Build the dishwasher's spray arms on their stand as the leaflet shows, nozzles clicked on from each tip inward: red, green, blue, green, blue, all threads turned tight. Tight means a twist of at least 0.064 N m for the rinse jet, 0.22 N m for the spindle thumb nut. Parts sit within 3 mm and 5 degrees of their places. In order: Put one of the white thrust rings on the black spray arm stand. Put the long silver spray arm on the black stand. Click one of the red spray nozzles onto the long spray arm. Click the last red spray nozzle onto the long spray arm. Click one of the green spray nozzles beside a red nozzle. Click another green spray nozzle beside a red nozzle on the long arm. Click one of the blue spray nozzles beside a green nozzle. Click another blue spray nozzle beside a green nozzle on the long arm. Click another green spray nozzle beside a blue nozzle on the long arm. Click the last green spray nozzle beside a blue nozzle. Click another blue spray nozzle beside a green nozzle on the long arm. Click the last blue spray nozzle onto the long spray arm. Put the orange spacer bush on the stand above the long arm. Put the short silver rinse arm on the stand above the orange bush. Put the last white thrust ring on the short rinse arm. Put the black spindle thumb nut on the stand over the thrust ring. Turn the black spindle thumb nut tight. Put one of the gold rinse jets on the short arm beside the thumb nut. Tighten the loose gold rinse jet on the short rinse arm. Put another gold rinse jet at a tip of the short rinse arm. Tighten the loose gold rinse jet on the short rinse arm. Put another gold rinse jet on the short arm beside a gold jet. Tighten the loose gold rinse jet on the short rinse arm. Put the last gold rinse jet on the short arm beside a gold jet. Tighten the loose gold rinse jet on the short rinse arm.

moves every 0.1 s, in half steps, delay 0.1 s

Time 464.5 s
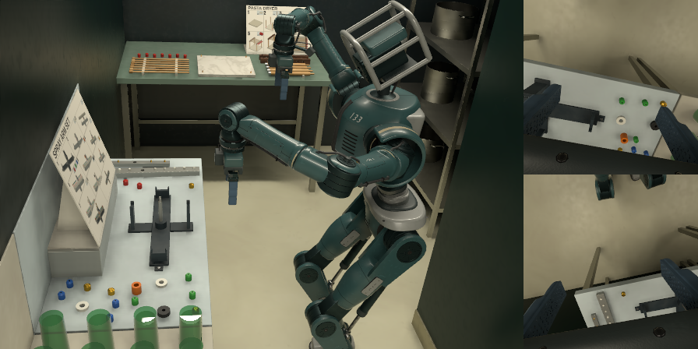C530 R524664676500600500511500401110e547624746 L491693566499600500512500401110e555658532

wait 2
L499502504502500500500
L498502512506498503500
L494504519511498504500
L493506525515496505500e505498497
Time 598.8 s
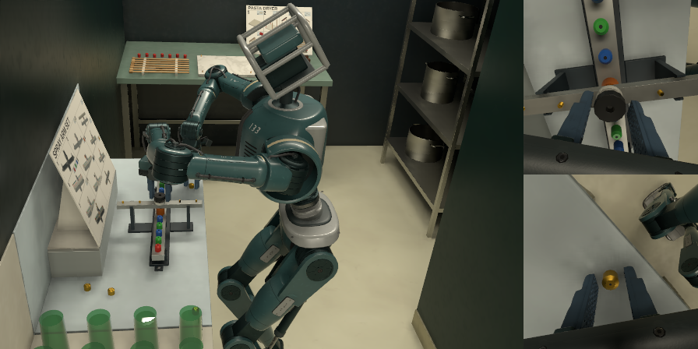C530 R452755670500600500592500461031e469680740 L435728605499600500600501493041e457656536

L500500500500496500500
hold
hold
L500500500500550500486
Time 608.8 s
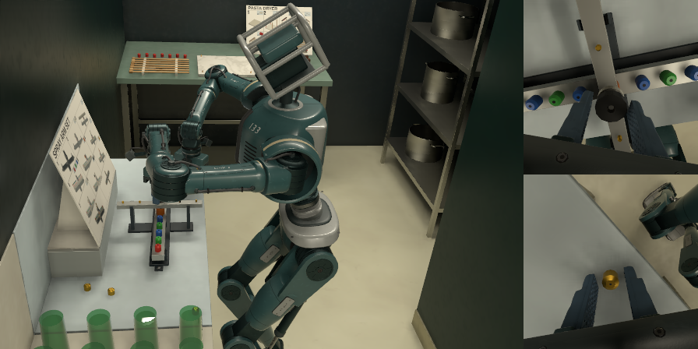C530 R452755670500600500592500461031e469680740 L435728606499600500508500600041e456669533

L500500500500382500500
L500500500500382500500e499492504
L500500498500382500500
L500500500500382500500e502488500
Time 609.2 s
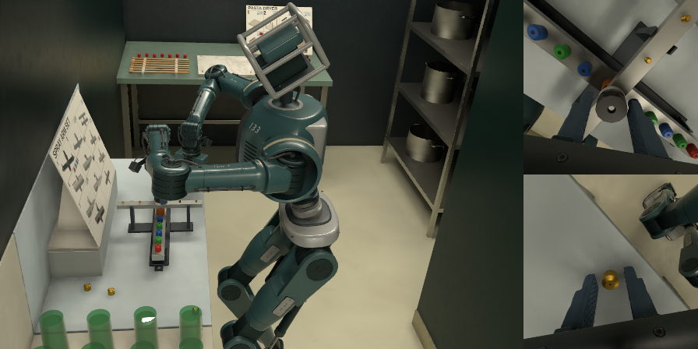C530 R452755670500600500592500461031e469680740 L435728605499600500428499569041e456667533

L500500500500380500500
L500498500500382500500
L500498500500382500500
L500500500500382500500e499490504
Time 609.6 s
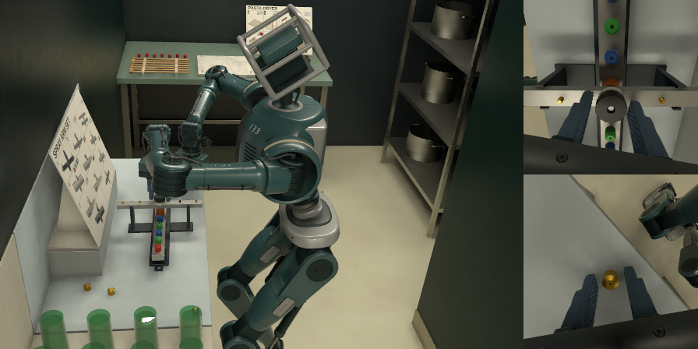C530 R452755670500600500592500461031e469680740 L435728605499600500401499487041e456666534

L500502500500382500500
L500500500500382500500
L500500500500382500500e502488500
L500500500500382500500
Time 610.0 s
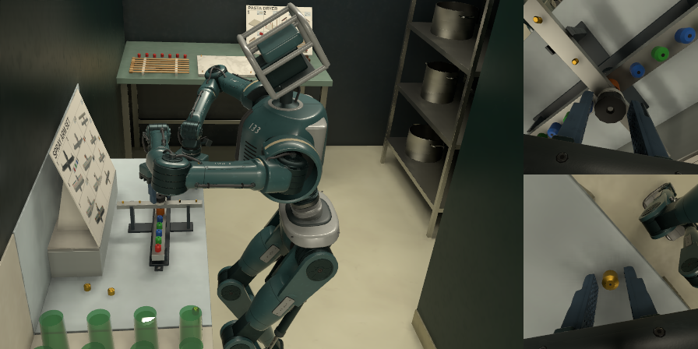C530 R452755670500600500592500461031e469680740 L435728606499600500448499415041e456663534

L500500500500382500500
L500500500500382500500e502486500
L500500500500382500500
L500500500500382500500
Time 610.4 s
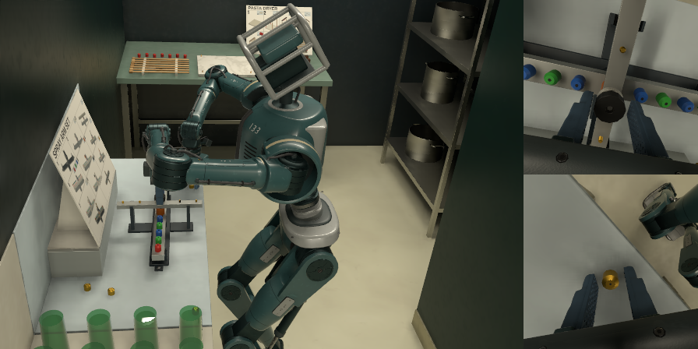C530 R452755670500600500592500461031e469680740 L435728606499600500533500406041e456661535

L500500500502382500500
L500500500500382502500e502486500
L500500500500380500500
L500500500500390500500
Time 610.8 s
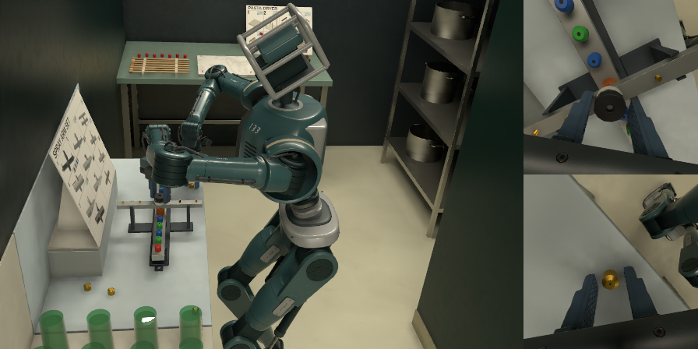C530 R452755670500600500592500461031e469680740 L435728606499600500594501467041e457659535

L500500500500432500500e501490504
L500500500500476500500
hold
hold
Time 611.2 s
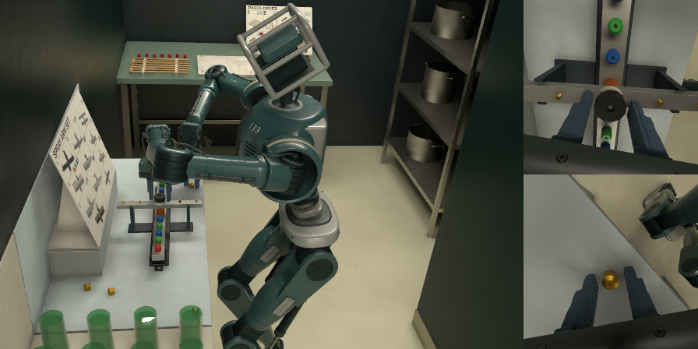C530 R452755670500600500592500461031e469680740 L435728606499600500600501497041e457657536

L500500500500546500486
L500500500500592500500
L500500500500610500500e498510498
L502500500500612500500
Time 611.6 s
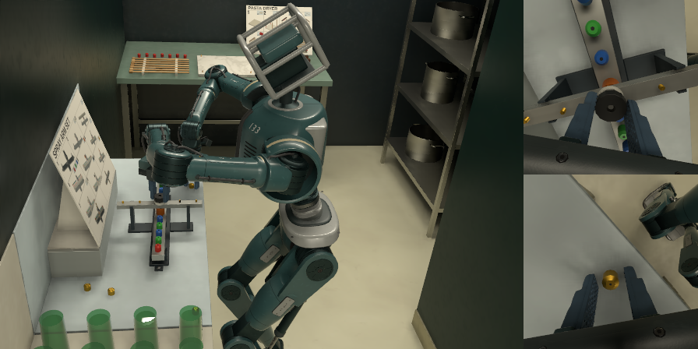C530 R452755670500600500592500461031e469680740 L435728606499600500584501446032e457659535

L502500500500612500500
L502500500500610500494e500506498
L502500498500610500500
L504500499500612498500
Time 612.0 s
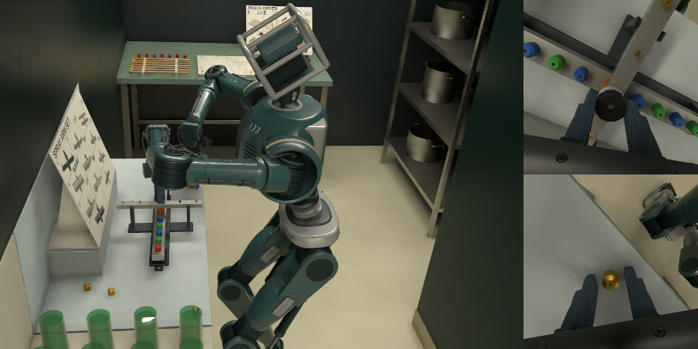C530 R452755670500600500592500461031e469680740 L435728606498600500516501401032e457661534

L504500499498612498500
L504500499498610500500e498508502
L502500498498610500500
L502500498498612500500e500502498
